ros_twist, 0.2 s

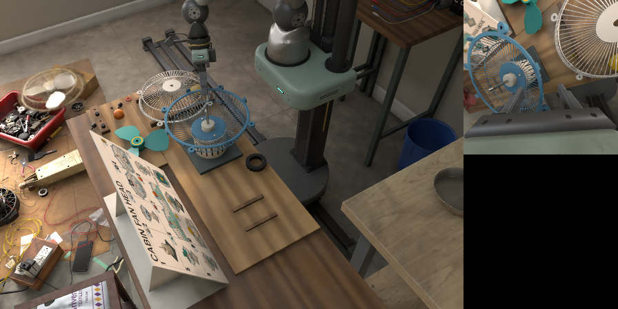R 410 93 989, 14 35 -92, -35 -86 -38, 70. Base. Camera 765 1011 1797, -28 -59 -76, -88 47 -4

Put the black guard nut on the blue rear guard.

twist: {linear: {x: -0.019, y: 0.003, z: 0.127}, angular: {x: -0.07, y: 0.01, z: -0.06}}
gripper: {position: 0.082}
cmd_vel: {linear: {x: 0.000, y: 0.000}, angular: {z: 0.00}}
